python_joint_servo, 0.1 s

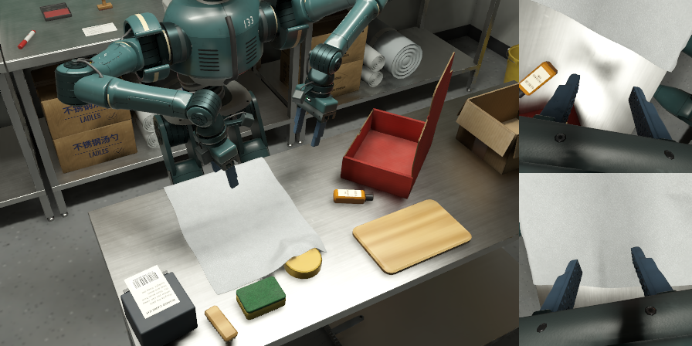R joints 109 44 -103 95 -67 82 -52, 479 -177 163, -4 20 -98, 99 17 -1, 60. L joints 126 30 -122 107 -58 61 -18, 430 75 161, 3 -20 -98, -98 -18 1, 60. Torso joints 380. Base. Camera 1369 -539 994, -67 34 -65, 45 89 0
right.servo_j([1.901, 0.772, -1.805, 1.651, -1.170, 1.427, -0.905])
right.gripper.move(0.060)
left.servo_j([2.200, 0.517, -2.121, 1.865, -1.020, 1.056, -0.307])
left.gripper.move(0.060)
torso.move(0.380)
base.move(0.000, 0.000, 0.000)

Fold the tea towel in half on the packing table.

right.servo_j([1.902, 0.770, -1.805, 1.651, -1.170, 1.428, -0.904])
left.servo_j([2.201, 0.519, -2.121, 1.867, -1.021, 1.054, -0.306])
base.move(0.000, 0.000, -0.094)
